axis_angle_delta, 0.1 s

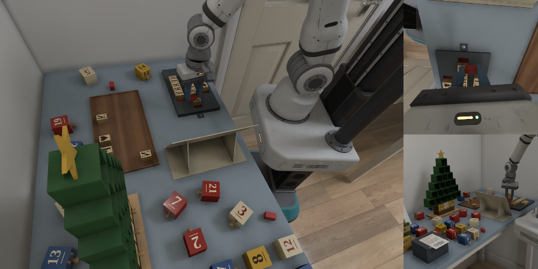R 411 -4 72, 1 0 -100, 90 43 1, 29. Base. Camera 463 564 601, -11 -60 -79, -99 4 11

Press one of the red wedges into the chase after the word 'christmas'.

position: -2.1 -0.1 -0.8; rotation: 0.00 0.06 -1.00 8.0; gripper: 0.0
